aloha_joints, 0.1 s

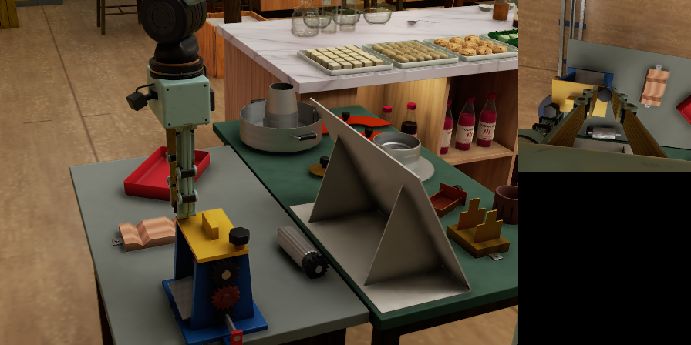R joints 40 35 109 0 36 138, 578 -466 203, 0 0 -100, 2 -100 0, 34. Torso joints 160. Base. Camera 811 558 756, -31 -85 -43, -94 34 1
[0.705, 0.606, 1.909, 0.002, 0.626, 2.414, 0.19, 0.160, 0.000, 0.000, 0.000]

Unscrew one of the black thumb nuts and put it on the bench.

[0.705, 0.607, 1.909, 0.001, 0.626, 2.275, 0.12, 0.160, 0.000, 0.000, 0.000]
